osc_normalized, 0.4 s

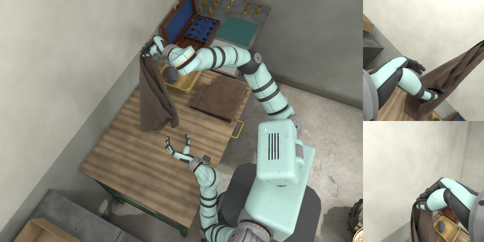R 606 -141 1491, 77 22 -60, 45 -85 26, 0, tips 10 30 105, 18 39 105, 3 42 107. L 436 -20 1182, 57 -82 9, -82 -57 1, 61, tips 13 -2 105, 18 -76 106, 3 -76 105. Base. Camera 162 379 2148, 26 -43 -86, -89 -45 -5

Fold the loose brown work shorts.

[0.000, 0.000, 0.000, 0.000, 0.000, 0.000, 1.00, 0.000, 0.000, 0.000, 0.000, 0.000, 0.000, 0.000, 0.000, 0.000, 0.041, -0.063, -0.019, -0.023, -0.022, 0.074, -0.54, 0.000, 0.000, 0.000, 0.000, 0.000, 0.000, 0.000, 0.000, 0.000, 0.000, 0.000, 0.000]
